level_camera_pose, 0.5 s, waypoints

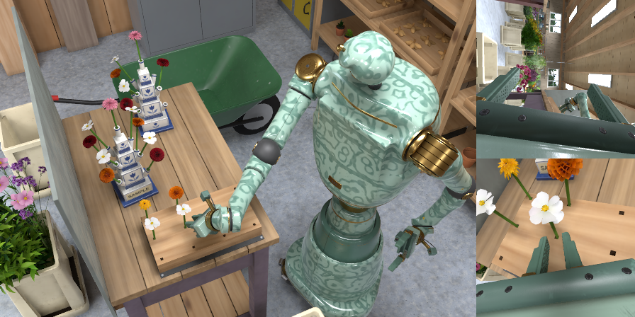R -187 1356 922, -63 65 42, 60 6 79, 22. L 512 1547 890, -67 -17 -72, 4 -98 20, 110. Base. Camera 2330, -2 75 66, 100 3 0
R453839480437565542560506579022 L628887472433483428504402520110 B500500500

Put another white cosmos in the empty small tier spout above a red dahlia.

R446845485437565543560506580022
